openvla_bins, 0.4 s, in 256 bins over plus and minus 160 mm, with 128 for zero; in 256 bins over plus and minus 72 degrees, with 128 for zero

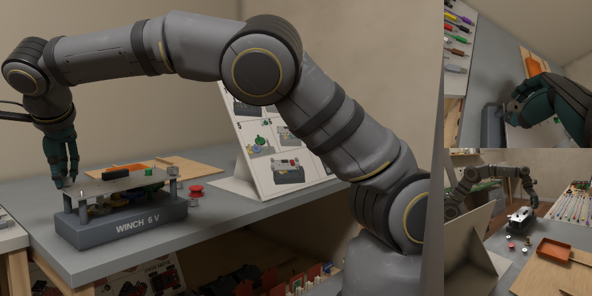R -271 52 688, 0 98 20, -3 -20 98, 27, tips 13 20 104, 20 59 105, 5 60 105. Base. Camera 290, -1 -98 -20

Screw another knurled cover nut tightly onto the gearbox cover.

128 128 128 128 109 124 85 128 128 128 128 128 128 128 128 128 128 128 128
